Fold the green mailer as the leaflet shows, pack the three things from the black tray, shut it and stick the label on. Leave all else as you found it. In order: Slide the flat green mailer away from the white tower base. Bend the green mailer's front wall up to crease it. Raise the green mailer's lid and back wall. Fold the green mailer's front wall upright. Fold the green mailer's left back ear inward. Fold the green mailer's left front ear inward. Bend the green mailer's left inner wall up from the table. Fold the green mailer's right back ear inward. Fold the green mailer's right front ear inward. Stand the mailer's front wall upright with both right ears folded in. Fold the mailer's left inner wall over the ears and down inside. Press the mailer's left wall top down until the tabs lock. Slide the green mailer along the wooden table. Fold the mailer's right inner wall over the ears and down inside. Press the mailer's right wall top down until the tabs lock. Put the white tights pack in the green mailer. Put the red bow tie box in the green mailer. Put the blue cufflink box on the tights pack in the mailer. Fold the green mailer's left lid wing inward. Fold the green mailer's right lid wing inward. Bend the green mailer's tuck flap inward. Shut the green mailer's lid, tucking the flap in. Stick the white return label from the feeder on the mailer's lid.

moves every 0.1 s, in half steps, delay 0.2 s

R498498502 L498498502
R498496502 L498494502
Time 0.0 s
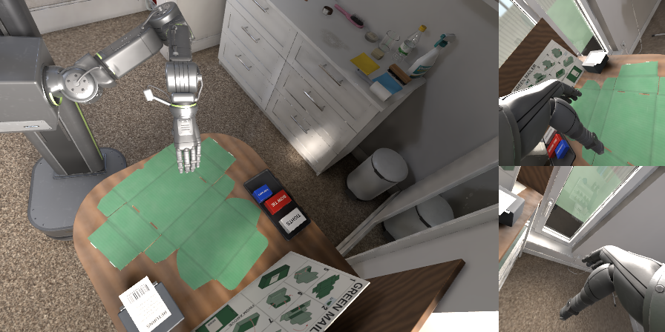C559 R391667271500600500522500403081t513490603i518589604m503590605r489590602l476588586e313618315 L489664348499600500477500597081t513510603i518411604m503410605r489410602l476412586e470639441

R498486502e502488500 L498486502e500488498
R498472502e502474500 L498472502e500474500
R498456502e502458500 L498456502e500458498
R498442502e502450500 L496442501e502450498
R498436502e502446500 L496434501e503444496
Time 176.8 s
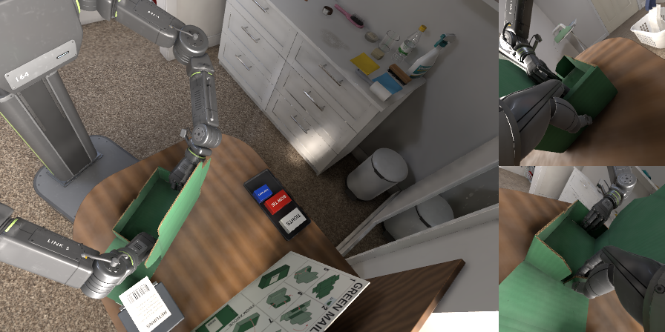C559 R469708294502600503554497584003t513529604i518542604m504546605r490550602l477554591e395633297 L487716349493599491556512582003t513471604i517455605m504457605r490459603l477460591e486652438

R491446576508540491500t500487500i500515500m500512500l500514500 Lr500503498l499500500
R491466586510546490500t500493500i500510500r500507501l500507500
R492478592510548490500t500499500i500505500r500502501l500501500
R494484594512548488500m500501501l500496500 Lr501504498l501501500
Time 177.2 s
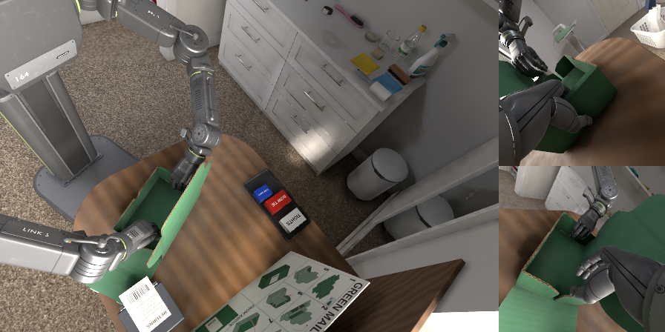C559 R468696302506600504567493574029t512517604i518557605m503560605r490560601l477567592e385621292 L486716349493599491556512582003t513472604i517455605m504457604r490459603l477460591e486652438

R495488597510546488500l500495500
R496492601511546486500
R498496605509546483500
R499500609509546481500 Lm500512493r500503499l501501499
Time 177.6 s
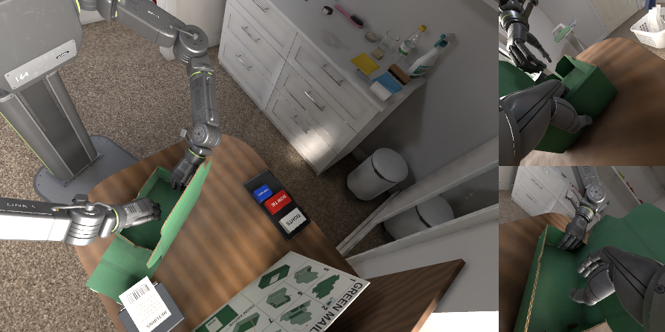C559 R468694317513599507583485554031t513517604i518560605m503561605r490561602l477564592e383613292 L486716349493599491556512582003t513472604i517455605m504457604r490459602l477460591e486652438

R499504611508546479500e560476539
R500508614508544477500e560512531
R498510613506544477500e552550517
R499514609506544477500e551586511 Lt500467483r501505498l501501500
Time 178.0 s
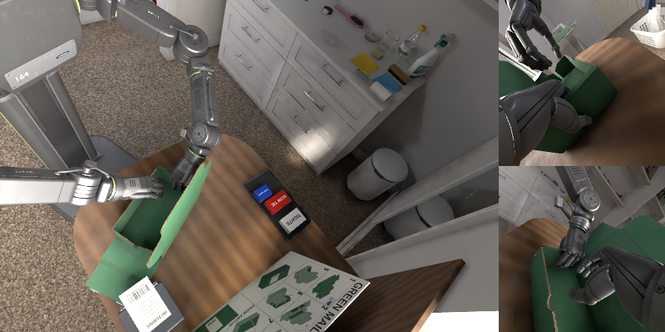C559 R469694333524597507591475534031t513518604i518560605m503561606r490561602l477563592e389607297 L486716349493599491557512582003t513472604i517455605m504457604r490459603l478460591e486652438

R500528593505538481500e545606508
R504540570504528487500e535616508
R512536537501518492500e520594503
R518526511e508562503
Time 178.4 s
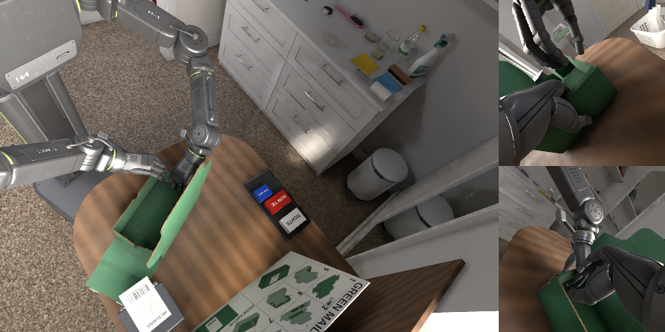C559 R470697351538593503592462509031t513518604i518560605m503561606r490561602l477563592e399621300 L486716349493599491557512582003t513472604i517455605m504457604r490459603l478460591e486652438

R516516499499504506500e502530500 L498500502
R511512498499500516500e504510503
R506516499499500516500 L498502502
R504524499500500512500m500499500r499498500l500498500
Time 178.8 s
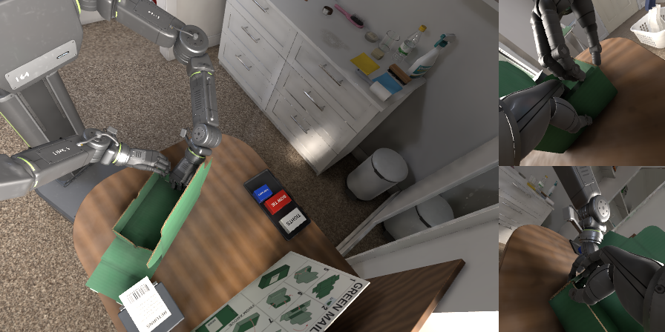C559 R473702354538592501592462503031t513517604i518560605m503561605r490561602l477563592e400628300 L486716349493599491557512582003t513472604i517455605m504457604r490459603l478460591e486652438

R502532498501500508500t500506499i500498500m500498500r499495500l500495500 L498504500
R502538498t501513498i499494499m500496500
R502538498t501520495i499491498m500494501 Li500517492l502502499
Rt502520495i500492498m500493502
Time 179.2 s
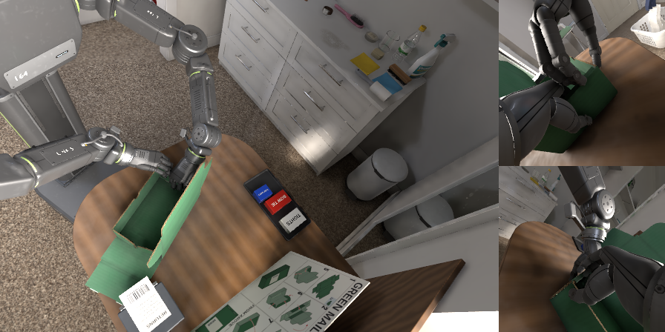C559 R473702354533594500594467503030t513518604i518559605m503562602r489557602l477560592e400629301 L486716349493599490556512582003t513472604i517455605m504457605r490459603l478460591e485652438

Rt501515496i500495499l500499500
Rt501512497i500498499m501493503
Rt500509498i500499500
Rt500506499i500501501m501494504
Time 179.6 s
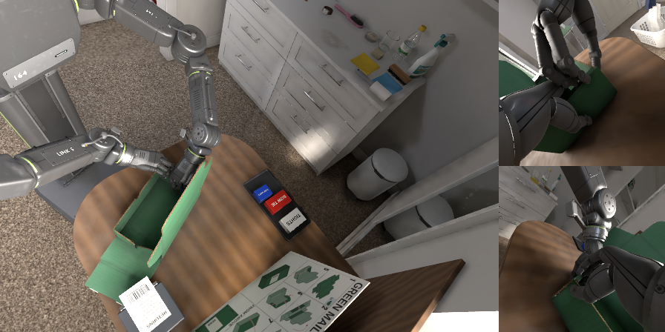C559 R473703354534594500594466504023t514523603i518554604m503563601r489556602l477558592e400630301 L486716349494599490556511582003t512471604i516455605m504457605r490459603l478460591e485652437

Rt499504499i500501501m501495504
Rt499503499i500502500
Rt499501500i500503500m500496504 L500504500
R501532496t499500500
R501534496t500504499i499500500m500496504 Lt500482494i501509497m500506497r500502499l501501499
R501536496t500508499i500498500m501495505 Lt500501500i500501500m500501500r500501500l500501500
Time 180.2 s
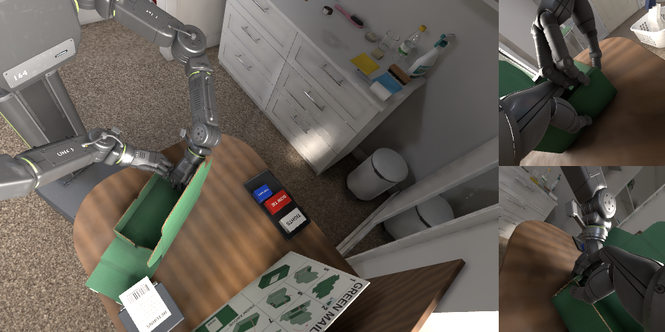C559 R473703354534594500594466503027t514521604i518557604m503563600r489556602l477557592e400630301 L486716349494599490556512582003t512471604i516455605m504457605r490459603l478460591e485652437

Rt500511498i500496500 Li500499500m500499500r500499500l500499500
Rt500511497i500496499m500494504 L498498500t500502499i499499499m500499499r500498500l500499500
Rt499510498 L500496500i499498499m500498499r500497500l501498500
Rt499507498i500498499 Lt500502500i499497500m500497500r500497500l500497500
